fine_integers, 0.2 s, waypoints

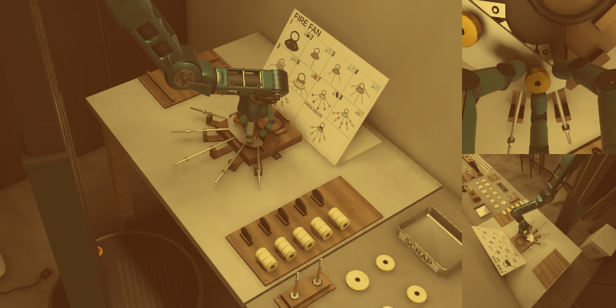R 448 47 67, 1 0 -100, 48 -88 0, 31, tips 0 -24 152, 21 12 152, -21 12 152. Base. Camera 13 -1200 1324, 20 67 -71, 96 -27 1
44844,4700,6739,30421,7832,153,3145,0,-2417,15233,2085,1204,15211,-2064,1191,15232,0,0,0

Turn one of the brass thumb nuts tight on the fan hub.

44767,4704,6782,23030,21295,86,3255,0,-2404,15239,2043,1222,15227,-2029,1156,15257,36,0,-3
